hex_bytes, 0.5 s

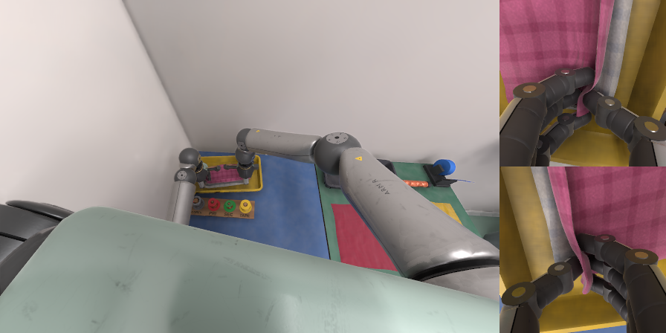R -20 743 391, -1 99 10, -6 -10 99, 0, tips 0 -7 143, 23 2 145, 0 10 148, -23 8 145. L -224 743 374, -1 99 11, 7 11 -99, 0, tips 0 9 142, 23 2 145, 0 -9 147, -23 3 144. Base. Camera 776, 0 85 52, 100 0 0

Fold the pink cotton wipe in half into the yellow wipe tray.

8007FB7FB800800800A4280063C84E8009E98298009E582780095F81C7FA7FB7F9800800800A288009BD8338005EF81880067581F8005E181E800800800
